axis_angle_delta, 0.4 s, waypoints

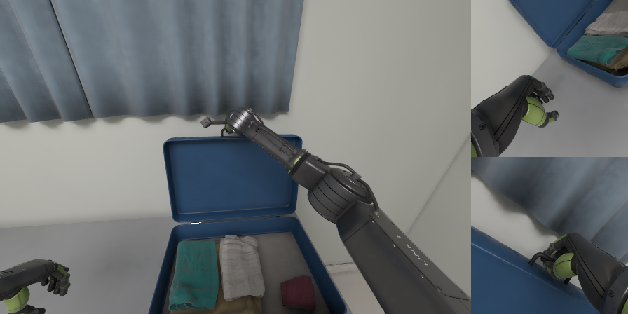R 791 -84 1239, 61 0 -79, 79 -3 61, 0, tips 16 44 122, 27 49 124, 4 47 122, -13 48 121, -27 57 110. L 379 377 989, -1 0 -100, -94 33 1, 26, tips 15 -26 125, 21 -67 126, 4 -67 126, -13 -67 121, -28 -69 109. Base. Head -8 26. Camera 116 -11 1454, 89 -13 -44, -14 -99 0

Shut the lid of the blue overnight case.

right position: -0.1 0.2 0.3; rotation: 0.85 -0.52 -0.10 0.2; thumb: 0.2 2.7 -1.4; index: -0.8 -1.4 -0.7; middle: 0.0 -0.2 -0.2; ring: 0.1 -0.3 -0.2; little: 0.1 -0.4 -0.1
left position: -0.1 0.0 0.0; rotation: -0.20 -0.98 -0.03 0.1; gripper: 2.6; thumb: 0.0 0.0 0.0; index: 0.0 0.1 0.0; middle: 0.0 0.0 0.0; ring: 0.0 0.0 0.0; little: 0.0 0.0 0.0
base: 0.0 0.0 0.0
